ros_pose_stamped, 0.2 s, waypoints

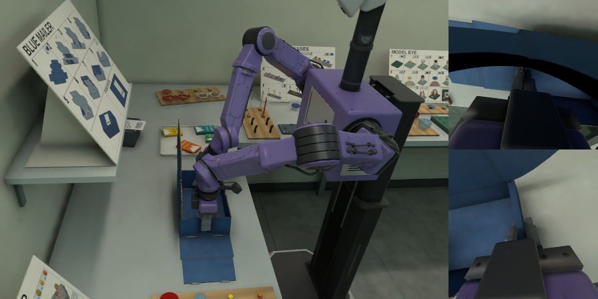R 509 -33 853, 42 -7 -90, -4 -100 6, 16. L 502 187 855, 0 0 -100, -5 -100 0, 7. Base. Camera 626 988 1661, -17 -82 -54, -99 15 8
right_pose: {position: {x: 0.5089, y: -0.0335, z: 0.8533}, orientation: {x: 0.976, y: -0.012, z: 0.216, w: 0.032}}
right_gripper: {position: 0.0157}
left_pose: {position: {x: 0.5021, y: 0.1873, z: 0.8549}, orientation: {x: -1.000, y: 0.023, z: -0.001, w: 0.000}}
left_gripper: {position: 0.0065}
base: {forward: 0.0000, left: 0.0000, turn_left: 0.000}

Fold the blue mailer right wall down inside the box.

right_pose: {position: {x: 0.5103, y: -0.0337, z: 0.8382}, orientation: {x: 0.976, y: -0.014, z: 0.214, w: 0.036}}
right_gripper: {position: 0.0136}
left_pose: {position: {x: 0.5025, y: 0.1876, z: 0.8489}, orientation: {x: -1.000, y: 0.024, z: 0.001, w: 0.002}}
left_gripper: {position: 0.0003}
